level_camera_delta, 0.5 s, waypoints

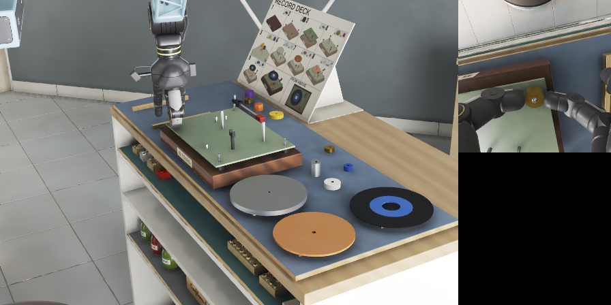R -170 720 1737, 0 100 -1, -21 1 98, 21, tips 0 -24 157, 30 94 176, 0 21 160, -30 95 177. Base. Camera 795, -2 42 91, 100 4 0

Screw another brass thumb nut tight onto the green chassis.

R500501500500500500511t500495501i500523487m500506500r500526484 B500500500
